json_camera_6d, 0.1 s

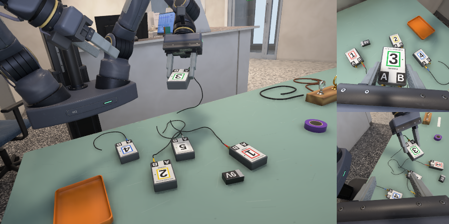R -156 -144 499, 56 33 76, 74 20 -64, 74. L 35 -108 599, -10 97 -24, -96 -3 28, 54. Camera 362, -9 -91 -40
{"right": {"position": [-0.156, -0.144, 0.499], "rotation": [0.364, -0.922, 0.135, 0.745, 0.201, -0.636], "gripper": 0.074}, "left": {"position": [0.035, -0.108, 0.599], "rotation": [-0.262, -0.261, -0.929, -0.960, -0.027, 0.278], "gripper": 0.054}}

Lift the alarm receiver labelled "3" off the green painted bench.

{"right": {"position": [-0.156, -0.144, 0.499], "rotation": [0.364, -0.922, 0.135, 0.745, 0.201, -0.636], "gripper": 0.074}, "left": {"position": [-0.023, -0.123, 0.581], "rotation": [-0.388, -0.299, -0.872, -0.894, -0.107, 0.435], "gripper": 0.044}}
